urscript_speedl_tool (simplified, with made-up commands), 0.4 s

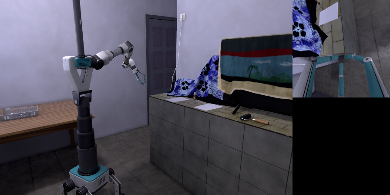R -39 345 2291, 53 85 -5, -84 53 8, 24, tips 0 -18 199, 16 9 200, -16 9 200. Base. Camera 1403, 0 22 97, 100 2 0

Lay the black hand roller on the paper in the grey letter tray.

speedl(in_tool([0.000, -0.001, 0.000, 0.00, 0.00, 0.00]), a=5)
rq_move(220)
set_thumb([0.000, 0.000, 0.000])
set_index([0.000, 0.000, 0.000])
set_middle([0.000, 0.000, 0.000])
set_base([-0.298, -0.085, -0.567])
